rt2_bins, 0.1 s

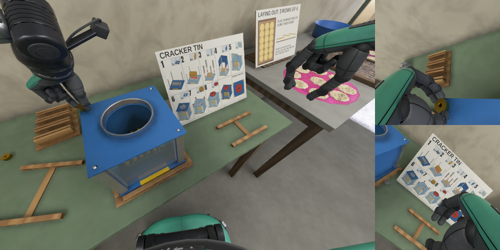R 363 -291 301, 0 0 -100, 88 48 0, 31, tips 15 24 124, 23 70 125, 7 70 125, -10 40 66, -22 39 59. L 458 241 217, 0 1 -100, -58 -81 -1, 19, tips 16 -29 124, 24 -63 125, 7 -64 125, -10 -43 56, -22 -42 51. Base. Head -7 42. Camera 152 -10 474, 62 -9 -78, -12 -99 2

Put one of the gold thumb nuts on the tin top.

0 128 128 128 128 128 128 174 128 128 128 128 128 128 128 128 128 128 128 128 128 128 128 128 128 127 128 128 128 204 128 131 128 128 126 128 128 126 128 128 128 128 128 128 128 128 128 128 128 128
